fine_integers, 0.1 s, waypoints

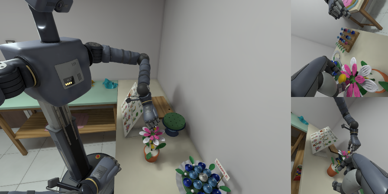R 441 -181 252, 0 42 -91, 0 91 42, 18, tips 15 24 124, 15 70 125, 6 44 74, -10 40 66, -22 39 59. L 525 100 271, 39 12 -91, -37 93 -3, 10, tips 15 -29 124, 15 -63 125, 7 -45 62, -10 -43 55, -22 -42 51. Base. Camera 664 -408 802, -30 79 -53, 92 38 5
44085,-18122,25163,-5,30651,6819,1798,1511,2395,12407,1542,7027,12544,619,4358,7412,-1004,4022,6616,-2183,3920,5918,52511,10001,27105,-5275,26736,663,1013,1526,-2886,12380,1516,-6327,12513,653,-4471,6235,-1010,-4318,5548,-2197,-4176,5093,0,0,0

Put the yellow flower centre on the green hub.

44122,-18116,25134,-4,30654,6819,1746,1521,2400,12408,1532,7019,12540,610,4364,7428,-1016,4038,6549,-2161,3912,5916,52519,10124,25443,-5289,26724,707,91,1566,-3944,12117,1613,-5261,12212,650,-4431,6274,-1042,-4264,5560,-2128,-4088,5161,-6,0,-5
